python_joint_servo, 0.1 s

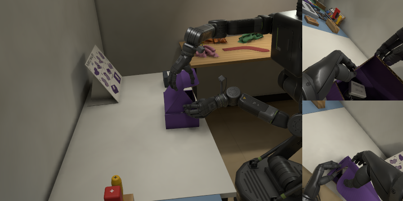R joints 94 -3 -82 57 69 -80 48, 573 92 1021, -20 -4 -98, 96 20 -20, 67, tips 18 7 124, 21 89 126, 4 89 125, -13 90 121, -28 91 108. L joints 18 18 -38 105 -40 -57 144, 571 117 916, 85 -48 -24, -49 -87 0, 0, tips 12 -35 124, 21 -50 126, 4 -50 123, -12 -49 121, -27 -49 109. Torso joints 301. Base. Camera 729 1254 1546, 0 -89 -45, -99 5 -10
right.servo_j([1.641, -0.053, -1.437, 0.989, 1.202, -1.403, 0.843])
right.gripper.move(0.067)
right.move_thumb(0.018, 0.007, 0.124)
right.move_index(0.021, 0.089, 0.126)
right.move_middle(0.004, 0.089, 0.125)
right.move_ring(-0.013, 0.090, 0.121)
right.move_little(-0.028, 0.091, 0.108)
left.servo_j([0.322, 0.307, -0.658, 1.827, -0.698, -0.987, 2.512])
left.gripper.move(0.000)
left.move_thumb(0.012, -0.035, 0.124)
left.move_index(0.021, -0.050, 0.126)
left.move_middle(0.004, -0.050, 0.123)
left.move_ring(-0.012, -0.049, 0.121)
left.move_little(-0.027, -0.049, 0.109)
torso.move(0.301)
base.move(0.000, 0.000, 0.000)

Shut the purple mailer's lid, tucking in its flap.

right.servo_j([1.613, -0.100, -1.424, 0.836, 1.262, -1.450, 0.752])
right.gripper.move(0.071)
right.move_thumb(0.015, 0.003, 0.124)
right.move_middle(0.004, 0.090, 0.125)
right.move_ring(-0.013, 0.089, 0.121)
right.move_little(-0.027, 0.091, 0.109)
left.servo_j([0.324, 0.313, -0.657, 1.827, -0.688, -0.979, 2.510])
left.move_thumb(0.013, -0.055, 0.117)
left.move_index(0.020, -0.041, 0.122)
left.move_middle(0.004, -0.049, 0.123)
left.move_little(-0.027, -0.048, 0.108)
